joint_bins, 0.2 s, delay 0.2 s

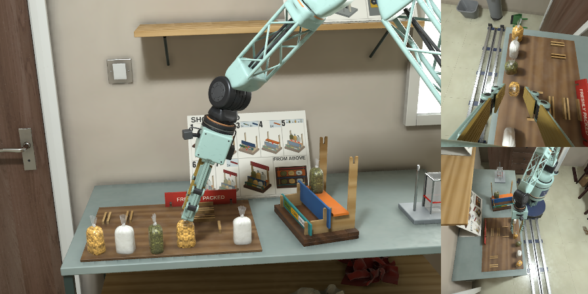R joints 57 33 103 23 29 -52, 544 -680 125, 32 -14 -94, -41 -91 0, 55. Torso joints 16. Base. Camera 1064 609 743, -41 -86 -31, -90 44 -3

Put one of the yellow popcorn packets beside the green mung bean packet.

128 131 129 132 124 124 79 128 128 128 128
